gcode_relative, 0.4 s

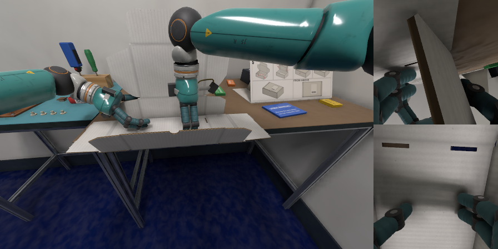R 503 -40 819, 0 0 -100, -100 -10 0, 60, tips 0 -40 146, 12 36 147, -12 37 147. L 564 87 833, 2 -87 -49, 95 -14 28, 54, tips 0 38 146, 12 -33 146, -12 -34 147. Base. Head -6 35. Camera 192 -9 1043, 82 -8 -57, -10 -99 0

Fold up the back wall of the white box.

T1 G91 G1 X0.2 Y0.7 Z14.8 A0.0 B0.0 C0.0 S62.1
T1 M100 (thumb) 0.0 1.4 -1.0
T1 M100 (index) 0.0 -0.4 -0.9
T1 M100 (middle) 0.0 1.0 0.1
T2 G91 G1 X0.3 Y-0.5 Z0.0 A0.0 B0.0 C0.0 S37.8
T2 M100 (thumb) 0.0 -1.0 -1.0
T2 M100 (index) 0.0 -0.8 1.0
